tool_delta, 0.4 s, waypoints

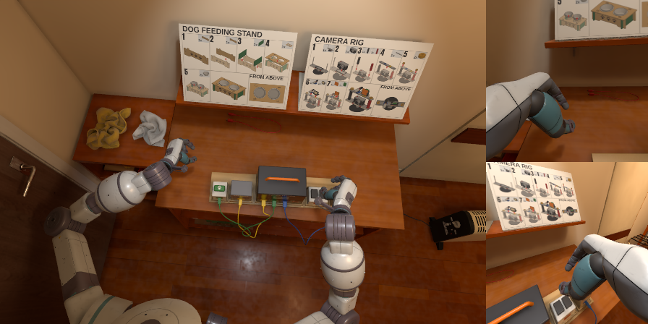R 339 1131 366, -21 85 48, 78 -15 61, 16, tips 21 33 153, 23 84 155, 8 54 93. L -212 1248 552, 46 86 23, 22 14 -97, 16, tips 21 -33 153, 23 -83 155, 9 -54 93. Base. Camera 2181, 1 93 38, 100 -1 0

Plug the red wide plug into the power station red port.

R500500500500500500501t501500500i500501500m500500499 L500500500500500500501t500500500i500500500m500500500 B514520491
